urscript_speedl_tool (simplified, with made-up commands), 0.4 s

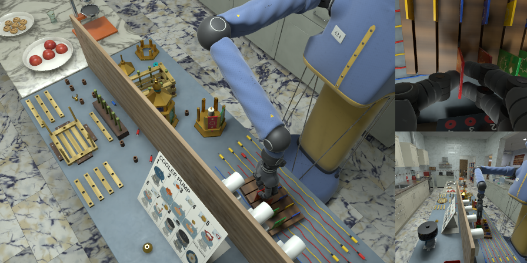R 267 1263 565, 3 100 -5, 46 -6 -89, 0, tips 0 -11 176, 15 10 178, -15 10 178. Base. Camera 2202, 0 83 56, 100 0 0

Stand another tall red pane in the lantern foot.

speedl(in_tool([-0.004, -0.103, -0.103, 0.00, 0.00, -0.07]), a=5)
rq_move(255)
set_thumb([0.000, 0.000, 0.000])
set_index([0.000, 0.000, 0.000])
set_middle([0.000, 0.000, 0.000])
set_base([0.000, 0.000, 0.000])
